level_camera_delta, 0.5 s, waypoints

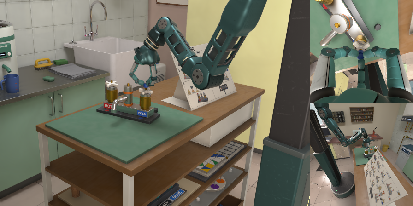R -19 415 1297, 0 100 0, 100 0 -2, 15, tips 0 -17 137, 12 7 135, -14 8 136. Base. Camera 568, 1 35 94, 100 -4 0

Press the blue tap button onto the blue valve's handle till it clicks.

R500516500500500500485t500514489i486491489m517487485 B500500500
